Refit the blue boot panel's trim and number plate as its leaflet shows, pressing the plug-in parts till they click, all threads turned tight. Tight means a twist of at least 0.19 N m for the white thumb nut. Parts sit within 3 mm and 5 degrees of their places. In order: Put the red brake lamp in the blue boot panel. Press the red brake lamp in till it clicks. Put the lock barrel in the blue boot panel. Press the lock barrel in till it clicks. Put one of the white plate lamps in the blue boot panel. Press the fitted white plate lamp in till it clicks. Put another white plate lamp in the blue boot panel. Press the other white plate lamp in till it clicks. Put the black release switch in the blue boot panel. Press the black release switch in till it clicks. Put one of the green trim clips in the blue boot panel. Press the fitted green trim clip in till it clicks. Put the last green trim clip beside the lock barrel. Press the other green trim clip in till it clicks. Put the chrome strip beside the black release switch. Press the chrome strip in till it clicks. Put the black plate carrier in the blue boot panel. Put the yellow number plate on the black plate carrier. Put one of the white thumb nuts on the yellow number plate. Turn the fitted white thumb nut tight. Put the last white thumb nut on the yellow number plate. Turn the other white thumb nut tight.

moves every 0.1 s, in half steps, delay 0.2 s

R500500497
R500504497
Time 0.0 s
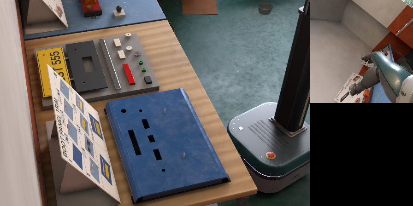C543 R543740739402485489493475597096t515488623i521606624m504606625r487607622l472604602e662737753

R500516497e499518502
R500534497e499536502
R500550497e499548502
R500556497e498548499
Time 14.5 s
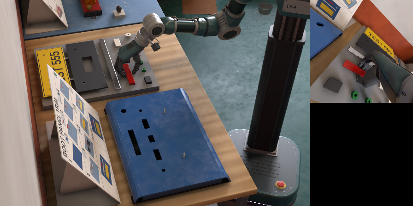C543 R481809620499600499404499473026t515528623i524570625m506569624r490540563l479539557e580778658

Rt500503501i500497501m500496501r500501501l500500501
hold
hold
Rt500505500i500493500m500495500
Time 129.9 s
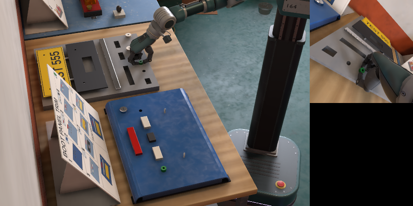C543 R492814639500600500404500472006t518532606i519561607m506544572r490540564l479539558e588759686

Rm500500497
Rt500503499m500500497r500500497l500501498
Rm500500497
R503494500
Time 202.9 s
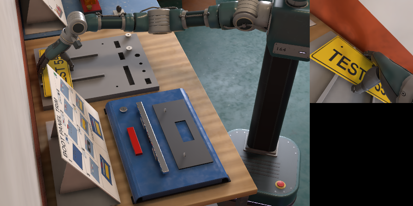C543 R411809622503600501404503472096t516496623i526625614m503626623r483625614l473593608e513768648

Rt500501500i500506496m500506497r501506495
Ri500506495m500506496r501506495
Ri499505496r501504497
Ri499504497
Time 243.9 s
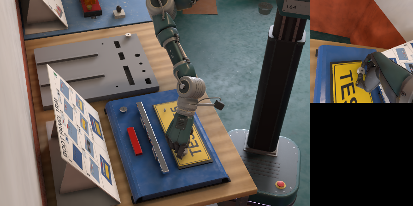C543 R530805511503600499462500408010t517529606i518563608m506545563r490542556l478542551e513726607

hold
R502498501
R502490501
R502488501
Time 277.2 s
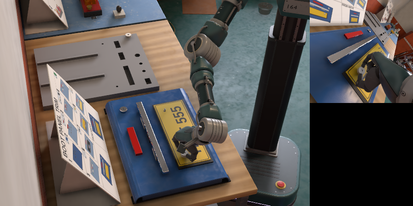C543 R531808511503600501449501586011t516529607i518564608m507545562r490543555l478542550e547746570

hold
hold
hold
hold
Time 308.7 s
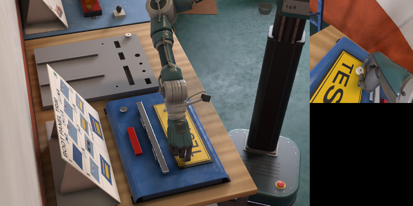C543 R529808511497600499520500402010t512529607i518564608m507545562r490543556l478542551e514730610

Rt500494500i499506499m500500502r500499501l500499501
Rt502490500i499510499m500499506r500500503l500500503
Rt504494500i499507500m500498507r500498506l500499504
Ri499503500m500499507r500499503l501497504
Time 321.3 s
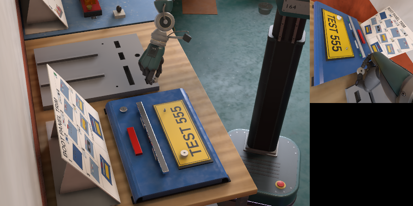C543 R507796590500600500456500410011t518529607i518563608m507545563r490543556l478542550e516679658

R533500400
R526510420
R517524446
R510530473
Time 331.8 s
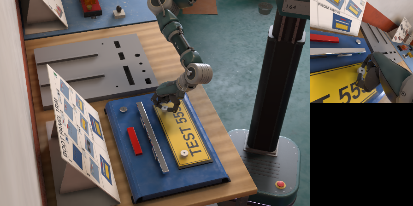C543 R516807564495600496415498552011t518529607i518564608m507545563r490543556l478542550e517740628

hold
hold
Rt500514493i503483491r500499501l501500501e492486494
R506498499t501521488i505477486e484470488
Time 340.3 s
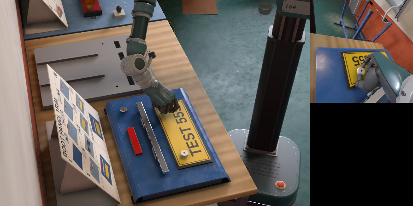C543 R516807564504600504589498455011t517527607i518563608m507544565r490541558l479540553e508712632

Rm500501498r499501499e504524508
R506500502e504520508
Re506522512
Rr500501499l500501499
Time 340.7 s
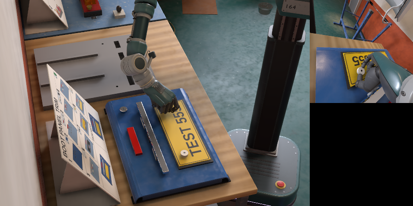C543 R516807564504600504590498456011t517527607i518563608m507545563r490541557l478541552e508715634

Re507526510
Re509532514
Re509532514
R506500502e509530511
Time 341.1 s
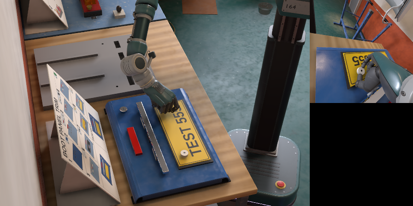C543 R516807563504600504590498456012t517527607i518563608m507545563r490542556l478542551e509718636

Re512534514
Re515540513
Re516542512
R505500504e519546514
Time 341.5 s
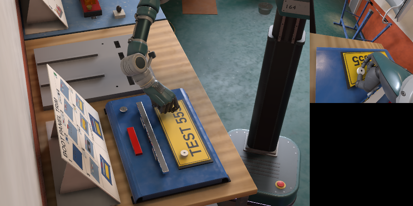C543 R516807563504600503590498456012t517527607i518563608m507545563r490542556l478542551e511724638

R505500504500502500500e522550514
Re526556512
Re530560507
Re533562502
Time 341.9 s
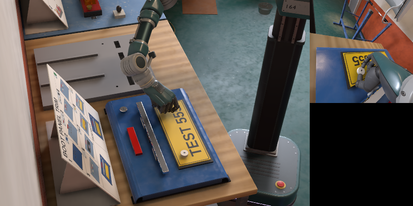C543 R516807563504600503589498455011t517528607i518563608m507545563r490542556l478542551e516735642

R506502505e537564500
R504502505501512498500e539558508
R501502506503552500500
R500502507503590500500e540522578
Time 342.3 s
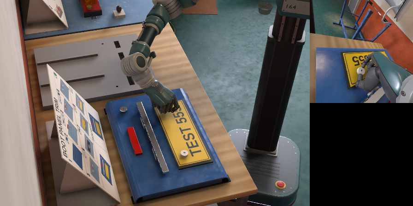C543 R516807563504600503589498455011t517528607i518563608m507545563r490542556l478542551e521743642

R500502507502610501500
R499502509500612500500
R500502507502610501500e561522576
R500502507502610501500
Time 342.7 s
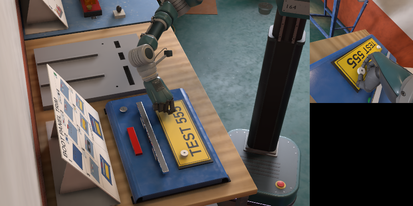C543 R516807563506600500540498408011t515529607i518564608m507545563r490542556l478542551e531750659

R501502508502612501500e595564536
R501502508500612500500
R504502508500614500500
R504502508502614501500
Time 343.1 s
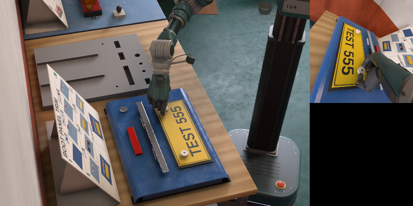C543 R516807563505600497476498403011t516529606i518564608m507545563r490542556l478542551e542756666

R504502505502614501500e624590417
R504504505502614501500
R505504504503614500500e561546401
R506502502503614500500e511524409
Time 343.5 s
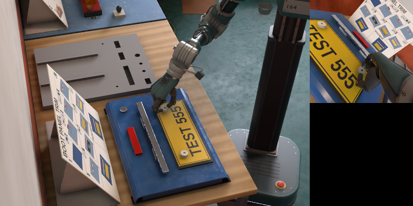C543 R515807564500600494410498456011t517529606i518564607m507545563r490542556l478542551e573779651

R505502504503614500500e489514406
R503502502502614501500
R503502502503614500500e527510367
R504502501503604500500
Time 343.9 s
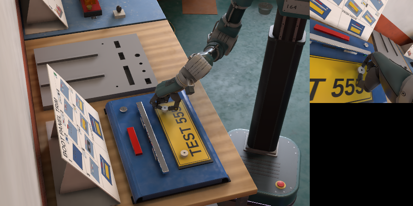C543 R516807564497600494403498523011t517529606i518564607m507545563r490542556l478542551e575782638

R504502501503568500500e520494414
hold
hold
hold
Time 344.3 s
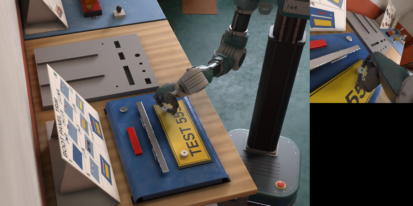C543 R516807564495600498432498573011t517529606i518563607m507545563r490542556l478542551e580783614

Rt500504498i501493498
R502502501502498501500t500501499i500498499
R500502503502496501500t500499500i500501500
R500502503500490500500t500498500i500501500
R500500503500458500500t500497500i500502500
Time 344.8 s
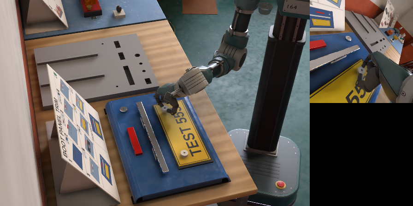C543 R516807564495600498431498572011t517529606i518564607m507545563r490542556l478542551e580783614

R499500504499422502500t500497500i500502500
R498498506499398502500t499495501i499505500m500499502r500499502l500499501e456494633
R499498504497390500500t500497500m500499506r500499504l500498504
R499498502498386499500t500499500l501497504e430460642
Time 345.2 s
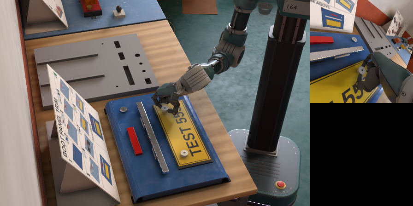C543 R516808564495600497414497551015t517526606i518566607m507545563r490542556l478542551e579784623

R500498500498388499500m500500506r500499506l501499505
R498496499497388500500m499500506e408426624
R500496500496388499500r500499505l500500503
R498496499496386499500m500500503r500500502
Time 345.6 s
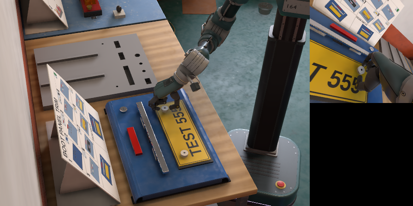C543 R516808564500600496405498468019t516523606i517570607m507544570r490541562l478539556e562773656

R498496499496390499500r500500502l500500502
R500496497497400500500
R500494497498412499500l501500501
R501496496498418499500
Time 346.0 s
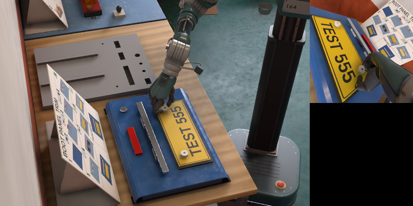C543 R516808564503600496454498411019t516523606i517570607m506544574r490540565l478539559e538749669

R498496496498424499500e414392455
R498498496498428499500
R500496497498426499500e482504460
R502496497498412499500
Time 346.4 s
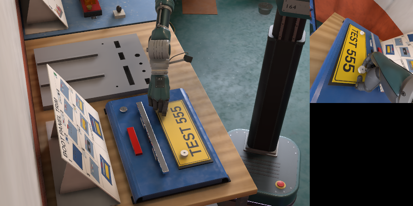C543 R516808564505600499503499400019t516523606i517571607m506544574r490540566l479539559e522731665

R506496495497400498500
R505496494497392498500
R505498496498396499500
R504498498500430500500
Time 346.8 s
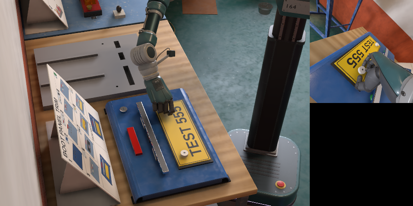C543 R516808564505600502557498418019t516523606i517571607m506544574r490540566l479539559e519733654

R503498502500470500500
hold
hold
hold
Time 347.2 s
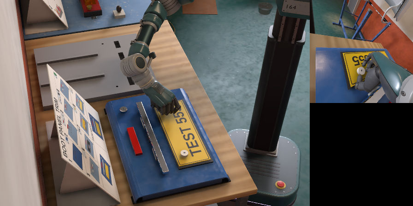C543 R516808563505600503589497455019t516523606i517571607m506544574r490540566l479539559e518739642

hold
Rt500503500i500497500
Rt501505500i501495500
hold
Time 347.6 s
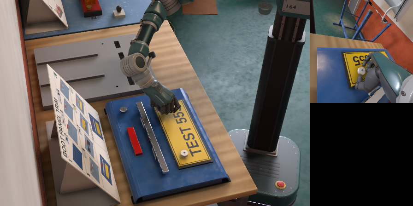C543 R516808564505600503589497455019t516523606i517570607m506544574r490540566l479539559e518739642

Ri501495500
Ri500495500
Rt500499499i500499499
Rt500503498i500496498m500500498r500500498l500500498
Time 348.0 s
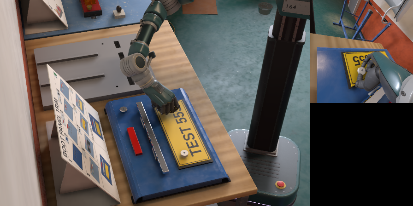C543 R516808564505600503589497455012t517527607i518565608m506544574r490540566l479539559e518739642

Rt500507497i501493496m500500497r500500497
R502498501500506500500m500500497r500500497l501500497
R500498503502542501500t501509497i502490496m500500497r500500497
R500500503502584501500t500505498i501493497m500500497r500500497l501501498
R498500506502606501500t500505499i501494498m500500497r500500497l500500498
R498500506502608501500t500506498i501492497m500500497r500500497l500500498
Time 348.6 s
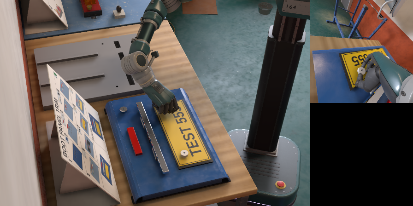C543 R516808563505600503574498433011t517528606i518565607m507544569r490540562l479540556e518736649

R496500505500596503500t501506498i502491497m500500497l500500498
R498500506499580502500t501507497i502489496m500500497r500501497l500501498e510474544
R501500506500572500500m500500497l500501498e530520544
R503502507500572500500m500501498e556566548
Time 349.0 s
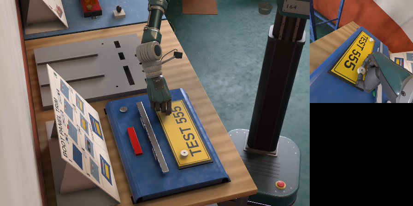C543 R516808563505600499517498402010t518529606i518565608m507544565r490540559l479540553e519727661

R503502507500576500500m500501498r500501499l500501499
R503502507502578501500l500501499
R503502507502590501500i502489495r499501499
R503502507502602501500
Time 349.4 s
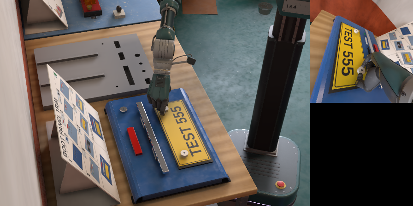C543 R516807563505600496467498405011t518529606i518565608m507545563r490541557l478541551e533744669

R503502507502612501500
R504504505503614500500
R505504504503614500500
R506502502503614500500e585576376
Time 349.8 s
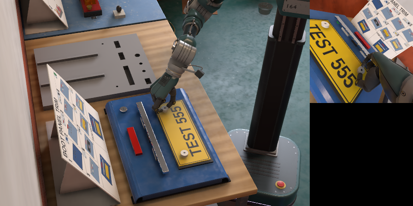C543 R515807564501600494413497451010t519529606i518564608m507545563r490542556l478542551e558770660

R506502502503614500500
R504502501503614500500
R506502499503612500500e545522360
R504502498503610500500
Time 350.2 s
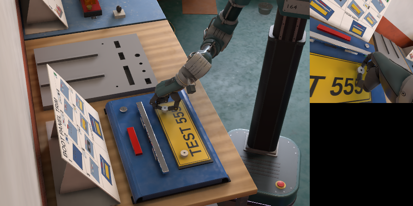C543 R516807564497600494402498518010t519529606i518564608m507545563r490542556l478542551e570780642

R504502498503578500500
R503502500503536500500
hold
hold
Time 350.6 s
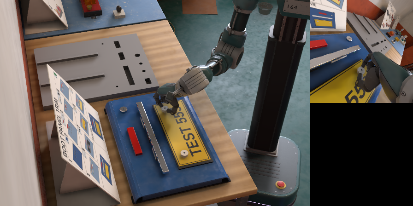C543 R516807564494600498431498572011t518529606i518564608m507545563r490542556l478542551e578783617

Rt500505498i501494497r500501500
R502502501501498498500t500501500i500499500r500501500
Rt500499500i500501500r500499500
R502502501500490500500t500498500i500502500r500499500
R500502503500456500500t500497500i500502500
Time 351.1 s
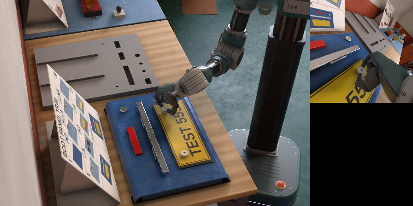C543 R516807564494600498431498573011t518529606i518564608m507545563r490542556l478542551e578783616

R499500504500420500500t499497500i499503500e474500597
R499498504498396499500t499495501i499505500m500499503r500499502l500499502
R500498503498388499500t498496500m500499506r500499504l500499503e449476636
R500498500497386500500m500500507l501497504
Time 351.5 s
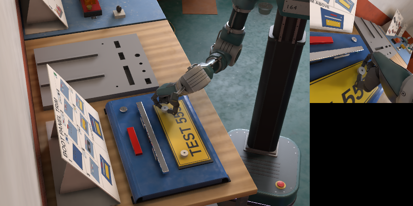C543 R515808564495600497410497544016t518525606i518567608m507545563r490541556l478542551e574783632

R501498498497386500500t500500499m500500506r500500506l501499505e425440631
R501496498497386500500t500501500m500500505
R500496500497386500500m500499504r500500504l500500503
R501496498497386500500t500501500
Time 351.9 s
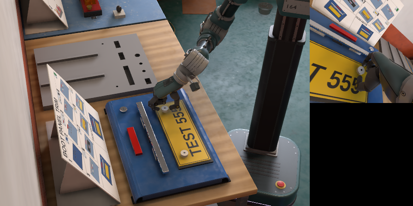C543 R515808564499600495405498468020t517522606i517571608m507544571r490540562l479539556e560772657

R501496498498390499500r500500502l500500502
R500496497498402499500e368354526
R501496496497414498500
R502498497497422498500
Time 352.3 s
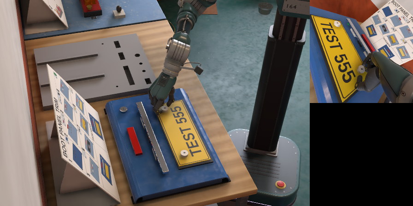C543 R516808564503600496447498415019t517523606i517571608m507543574r490540565l478539559e543755668

R501496496498428499500e414384452
R500498497499434502500
R500498497499434502500e485502467
R502498497498424499500e507550470
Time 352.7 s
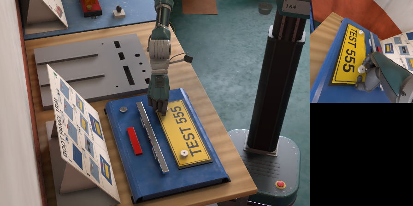C543 R516808564505600499505498400019t517523606i517571608m507543574r490540566l478539560e519725662

R508496496498408496500
R508498496497394498500
R505498496498388499500
R504498498500410500500
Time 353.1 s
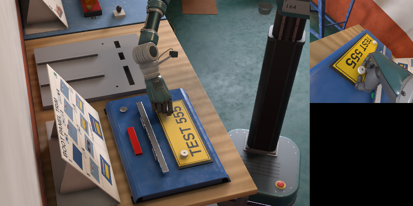C543 R516808564506600501549498413019t517523606i517571608m507543574r490540566l478539560e519732656

R503496500500452500500
hold
hold
hold
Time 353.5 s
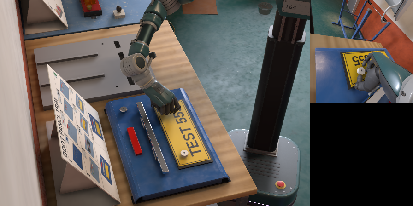C543 R516808563505600503589497455019t517523606i517571608m507543574r490540566l478539560e518738642

hold
hold
Rt500505500i500495500
hold
